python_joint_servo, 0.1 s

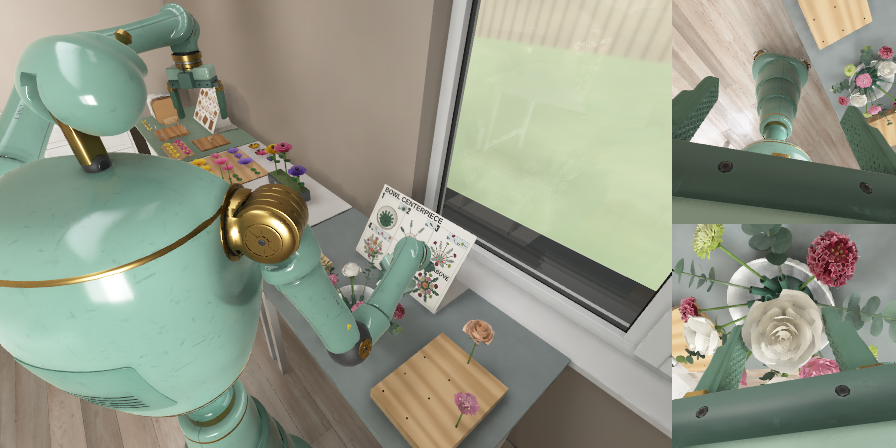R joints -6 19 31 96 77 -113 71, 320 -449 1023, 26 25 -93, -81 -46 -35, 65. L joints 122 11 -104 64 163 -121 93, 486 69 1493, 0 0 -100, 0 -100 0, 110. Torso joints 606. Base. Camera -399 -400 1816, 79 10 -61, 11 -99 -3
right.servo_j([-0.109, 0.338, 0.543, 1.671, 1.346, -1.965, 1.240])
right.gripper.move(0.065)
left.servo_j([2.137, 0.196, -1.807, 1.122, 2.843, -2.118, 1.626])
left.gripper.move(0.110)
torso.move(0.606)
base.move(0.000, 0.000, 0.000)

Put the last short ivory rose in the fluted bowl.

right.servo_j([-0.099, 0.304, 0.519, 1.625, 1.269, -1.885, 1.179])
right.gripper.move(0.056)
